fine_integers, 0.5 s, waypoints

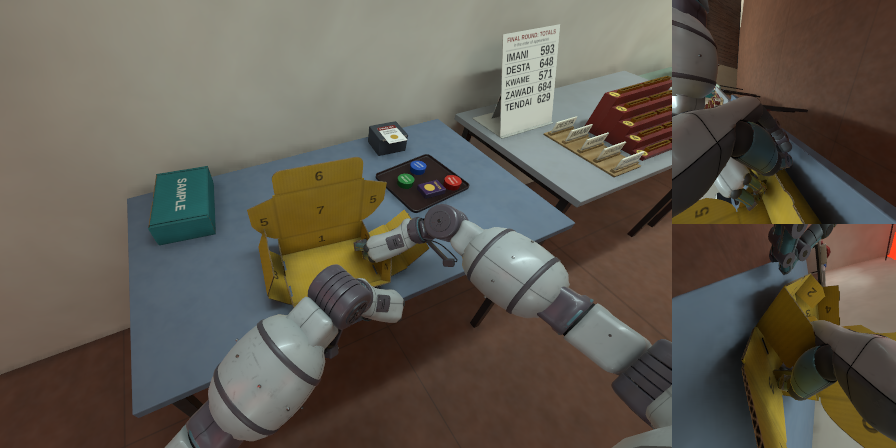R 688 -210 26, 66 16 -73, -26 97 -1, 0, tips 19 50 152, 27 67 154, 4 65 154. L 500 -160 50, 57 7 -82, 17 97 19, 2, tips 21 -47 153, 30 -69 154, 6 -69 154. Base. Head -10 47. Camera 129 -12 750, 67 -12 -73, -17 -98 0
68838,-20997,2561,-3171,23769,1050,0,1933,4970,15199,2667,6706,15399,393,6544,15373,50005,-16028,4982,2914,25193,1828,224,2099,-4664,15343,3002,-6919,15448,589,-6937,15431,0,0,0,-1753,8208

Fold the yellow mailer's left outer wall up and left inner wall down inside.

68827,-21120,1862,-3135,23886,1042,0,2689,8187,13691,2909,4555,14428,644,5169,14682,51971,-15990,4426,2914,25192,1847,301,2119,-4654,15366,3001,-6965,15455,591,-6965,15445,-4,-9,-4,-1751,8212
